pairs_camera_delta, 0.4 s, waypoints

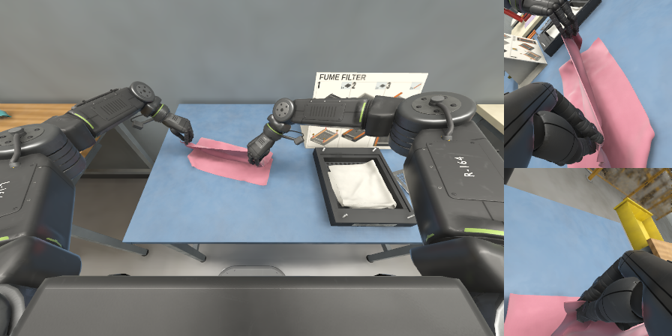R 22 -20 605, -7 49 87, -80 50 -34, 0, tips 9 38 105, 16 43 106, 3 44 106, -10 39 102, -23 39 92. L -256 -102 654, 0 57 82, -99 -9 6, 0, tips 7 -39 103, 18 -41 105, 1 -43 107, -10 -38 102, -23 -40 92. Base. Head 0 55. Camera 581, 0 -57 -82

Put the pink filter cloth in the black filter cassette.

R: position x=-9 y=+55 z=+38 rotation rx=-1.3 ry=+0.3 rz=-0.9 thumb thumb_x=+6 thumb_y=+24 thumb_z=-10 index index_x=+1 index_y=-13 index_z=-5 middle middle_x=+1 middle_y=-8 middle_z=-4 ring ring_x=+0 ring_y=+0 ring_z=+0 little little_x=+0 little_y=+0 little_z=+0 | L: position x=-11 y=+55 z=+42 rotation rx=+0.1 ry=+2.5 rz=+3.4 thumb thumb_x=+8 thumb_y=-16 thumb_z=-7 index index_x=-2 index_y=+12 index_z=-6 middle middle_x=+3 middle_y=+9 middle_z=-5 ring ring_x=+0 ring_y=-1 ring_z=+0 little little_x=+0 little_y=+0 little_z=+0 | base forward=+0 left=+0 turn_left=+0.0
